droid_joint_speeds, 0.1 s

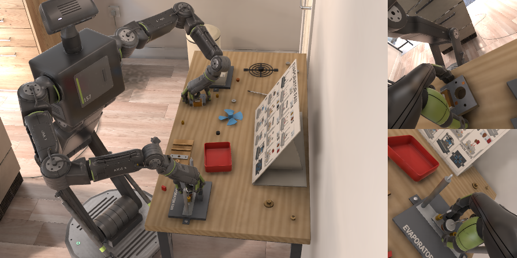R joints 75 30 -82 85 74 -53 6, 563 -49 919, 0 -1 -100, 65 76 -1, 34, tips 15 22 125, 24 71 125, 7 72 126, -9 40 66, -22 39 59. L joints 54 87 -76 107 111 -92 -123, 236 409 877, -5 5 -100, 78 63 0, 84, tips 14 3 125, 24 -96 125, 6 -96 125, -10 -41 66, -22 -39 59. Torso joints 436. Base. Camera 1368 -888 2193, -51 56 -65, 78 62 -7

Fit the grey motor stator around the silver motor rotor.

[0.00, 0.00, 0.00, 0.00, 0.00, 0.00, 0.00, 0.64, 0.000, 0.000, 0.000, 0.000, 0.000, 0.000, 0.000, 0.000, 0.000, 0.000, 0.000, 0.000, 0.000, 0.000, 0.000, 0.00, 0.00, 0.00, 0.00, 0.00, 0.00, 0.00, 0.22, 0.000, 0.000, 0.000, 0.000, 0.000, 0.000, 0.000, 0.000, 0.000, 0.000, 0.000, 0.000, 0.000, 0.000, 0.000, 0.000, 0.000, 0.000, 0.00]
